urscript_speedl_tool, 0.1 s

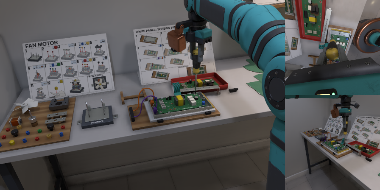R 194 350 888, 3 100 2, 53 1 -85, 31. Camera 566, -4 50 87, 100 8 0

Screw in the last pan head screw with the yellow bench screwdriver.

speedl(in_tool([-0.006, -0.005, -0.003, -0.06, 0.02, 2.04]), a=5)
rq_move(255)
